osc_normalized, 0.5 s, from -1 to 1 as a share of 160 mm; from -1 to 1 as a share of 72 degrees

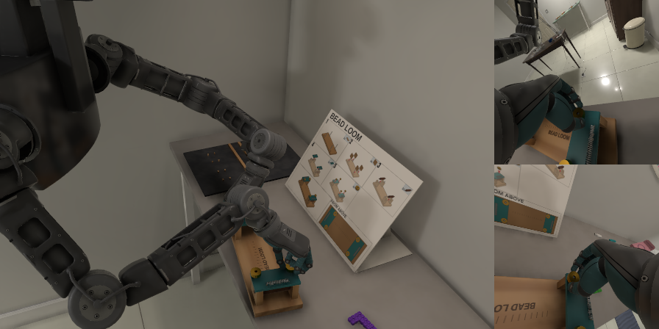R 600 -81 95, 1 0 -100, 100 -8 1, 20, tips 15 27 124, 24 64 125, 6 61 125, -10 44 55. L 443 75 95, -1 1 -100, 57 82 0, 20, tips 15 -27 124, 24 -62 125, 5 -63 125, -10 -43 56. Base. Camera 587 -791 866, -11 82 -56, 99 14 0

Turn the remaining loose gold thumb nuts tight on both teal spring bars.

[-0.001, -0.004, 0.001, 0.000, 0.000, 0.000, 0.19, -0.005, -0.046, 0.001, 0.001, 0.059, 0.007, 0.000, 0.081, -0.001, 0.000, -0.018, 0.054, 0.000, 0.000, 0.000, 0.000, 0.000, 0.000, 0.19, -0.003, 0.047, 0.001, 0.001, -0.068, 0.001, 0.006, -0.064, 0.002, 0.000, 0.020, 0.048, 0.000, 0.000, 0.000]
